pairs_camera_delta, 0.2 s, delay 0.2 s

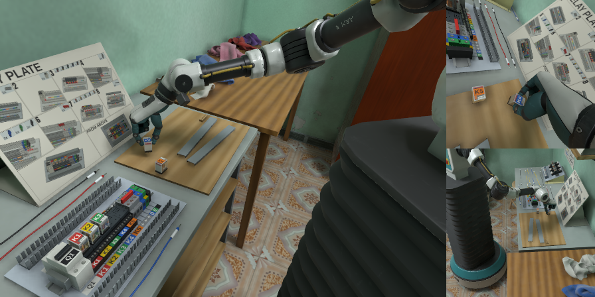R -224 -22 829, -10 81 57, -94 12 -33, 9, tips 15 29 124, 16 60 125, 6 45 63, -10 42 56, -22 41 51. Base. Camera 1322, 11 -81 -57

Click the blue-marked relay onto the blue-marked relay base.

position x=-5 y=+5 z=-9 rotation rx=-3.8 ry=+24.1 rz=+16.8 grip=-9 thumb thumb_x=+1 thumb_y=+16 thumb_z=-5 index index_x=+2 index_y=-15 index_z=-6 middle middle_x=+0 middle_y=+0 middle_z=+0 ring ring_x=+0 ring_y=+0 ring_z=+0 little little_x=+0 little_y=+0 little_z=+0 | base forward=+0 left=+0 turn_left=+0.0
